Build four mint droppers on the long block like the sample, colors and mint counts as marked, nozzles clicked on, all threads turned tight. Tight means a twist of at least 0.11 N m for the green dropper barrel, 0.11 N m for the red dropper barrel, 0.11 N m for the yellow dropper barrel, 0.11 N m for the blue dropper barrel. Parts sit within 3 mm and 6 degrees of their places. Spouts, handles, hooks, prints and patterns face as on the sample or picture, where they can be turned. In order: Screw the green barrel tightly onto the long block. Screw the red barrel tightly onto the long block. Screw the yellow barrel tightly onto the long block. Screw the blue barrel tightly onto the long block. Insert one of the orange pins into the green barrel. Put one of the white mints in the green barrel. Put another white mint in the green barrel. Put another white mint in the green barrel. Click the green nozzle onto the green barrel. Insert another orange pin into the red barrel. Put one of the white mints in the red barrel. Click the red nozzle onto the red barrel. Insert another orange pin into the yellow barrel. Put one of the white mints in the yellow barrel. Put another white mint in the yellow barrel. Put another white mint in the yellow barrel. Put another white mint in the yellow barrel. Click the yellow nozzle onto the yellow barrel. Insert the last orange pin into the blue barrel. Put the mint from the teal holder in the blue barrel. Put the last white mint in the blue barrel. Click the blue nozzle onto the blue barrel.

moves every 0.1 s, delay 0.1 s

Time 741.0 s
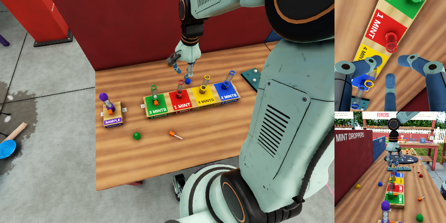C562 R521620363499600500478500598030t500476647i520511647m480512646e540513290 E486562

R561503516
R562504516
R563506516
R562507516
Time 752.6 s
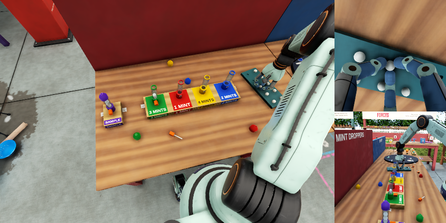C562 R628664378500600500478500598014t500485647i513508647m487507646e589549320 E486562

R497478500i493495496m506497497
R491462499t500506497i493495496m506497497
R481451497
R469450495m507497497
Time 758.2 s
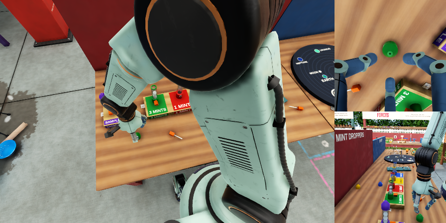C562 R464653308500600500478500598048t500468646i528516646m472516646e509520285 E486562

R497525497501500500500
R498529498
R499523498
R500514499t500506500i494497500m505497500
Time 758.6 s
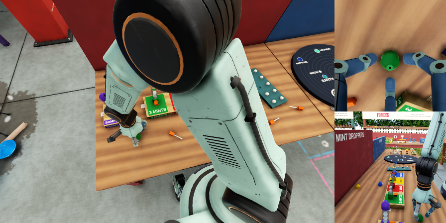C562 R463664307501600500478500598048t500468646i528516646m472516646e503525288 E486562

R500507500t500511500i490494500m509495500
Rt500511500i490494500m509495500
Rt500502500i499499500m502499500
Rt500509496i487493494m513493494
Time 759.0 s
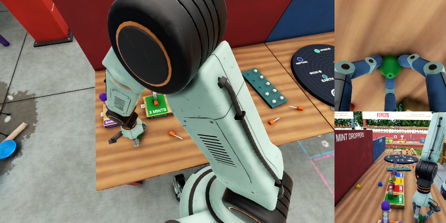C562 R463667307500600501478500598031t500477647i520512647m478512647e500528289 E486562

Rt500521489i473484482m527485483
Rt500530482i464479471m536479472
Rm535480473
Ri466480473m535481474
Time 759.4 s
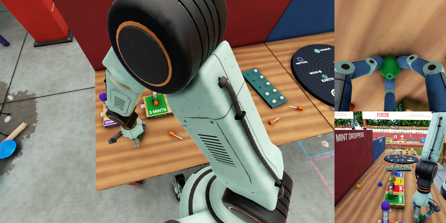C562 R463667307500600501478500598027t500479645i517511645m480510645e500528289 E486562

R501498500i467479474
R501490501
R502480504
R506467514
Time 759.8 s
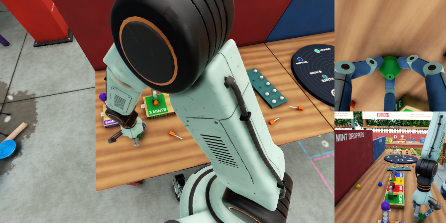C562 R463664307500600501478499598027t500479645i517511645m480510645e502526289 E486562

R511458525
R515455534
R517457538
R518460541
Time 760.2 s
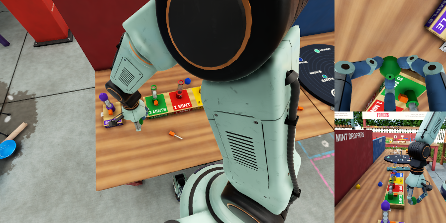C562 R468646319500600500478500598027t500479645i517511645m480510645e514518286 E486562

R519463543
R520466546
R520470546500500500500
R520479544
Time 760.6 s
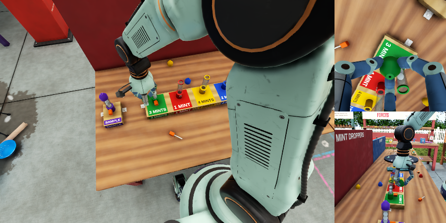C562 R477629339499600500478500598027t500479645i517511645m480510645e523515287 E486562

R517490538
R510502524500500499500i468478474m536482474
R505510512
R501508503
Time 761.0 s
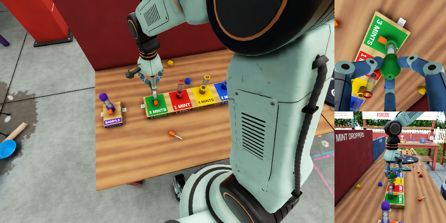C562 R483627352500600499478501598027t500479645i518511645m480511645e526517292 E486562

hold
hold
R500500500
R500501500
R500506500
